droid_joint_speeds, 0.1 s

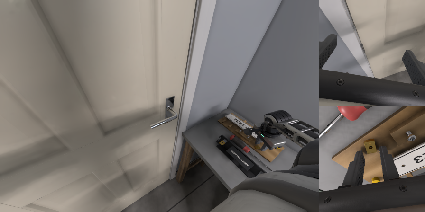R joints -45 52 36 91 -132 77 -88, 176 -629 826, -9 -24 -97, 94 -33 0, 26. L joints 97 134 -44 121 -51 78 -29, 222 445 1326, 83 -15 -54, -34 -90 -28, 110. Torso joints 484. Base. Head -26 41. Camera 116 -37 1365, 68 -33 -66, -44 -90 0

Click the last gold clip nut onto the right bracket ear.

[0.00, 0.00, 0.00, -0.01, 0.00, -0.01, -0.01, 0.76, -0.01, 0.00, 0.01, 0.00, 0.00, 0.00, 0.01, 0.00, 0.000, 0.000, 0.000, 0.00, 0.00, 0.00]
